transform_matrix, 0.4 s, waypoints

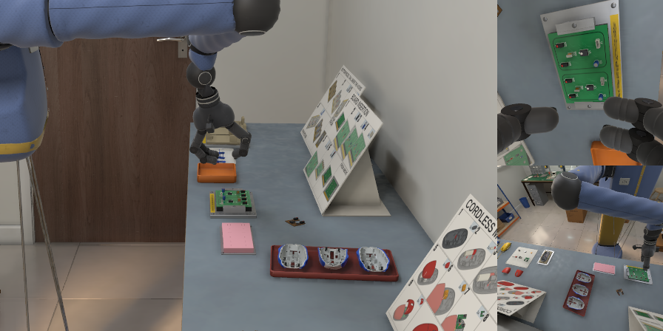R 646 113 920, 29 20 -93, -92 34 -21, 40, tips 0 -32 159, 15 31 160, -15 30 160. Base. Camera 327 -2058 1554, 17 94 -29, 99 -17 2
matrix: -0.275 -0.916 0.292 0.646 -0.918 0.341 0.203 0.113 -0.285 -0.212 -0.935 0.920; gripper: 0.040; thumb: 0.000 -0.032 0.159; index: 0.015 0.031 0.160; middle: -0.015 0.030 0.160
base: 0.000 0.000 0.000

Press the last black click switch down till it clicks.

matrix: -0.258 -0.897 0.358 0.620 -0.912 0.349 0.217 0.096 -0.320 -0.270 -0.908 0.926
